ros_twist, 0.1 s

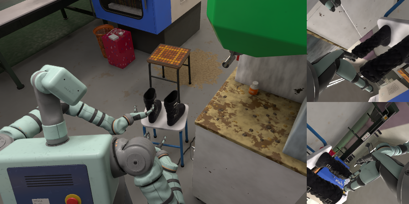R 466 -271 562, 97 -23 -2, 23 97 6, 75, tips 13 -5 104, 18 81 107, 4 84 105. L 621 -210 621, 98 -18 -13, 17 98 -6, 81, tips 13 10 103, 18 -89 104, 3 -90 105. Camera -232 -350 1509, 71 7 -71, 0 -100 -10

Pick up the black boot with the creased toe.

right_twist: {linear: {x: -0.037, y: 0.008, z: 0.011}, angular: {x: 0.03, y: -0.07, z: 0.29}}
right_gripper: {position: 0.075}
right_thumb: {thumb_x: 0.000, thumb_y: 0.000, thumb_z: 0.000}
right_index: {index_x: 0.000, index_y: 0.000, index_z: 0.000}
right_middle: {middle_x: 0.000, middle_y: 0.000, middle_z: 0.000}
left_twist: {linear: {x: -0.004, y: -0.032, z: -0.053}, angular: {x: 0.14, y: -0.23, z: -0.19}}
left_gripper: {position: 0.081}
left_thumb: {thumb_x: 0.000, thumb_y: 0.000, thumb_z: 0.000}
left_index: {index_x: 0.000, index_y: 0.000, index_z: 0.000}
left_middle: {middle_x: 0.000, middle_y: 0.000, middle_z: 0.000}
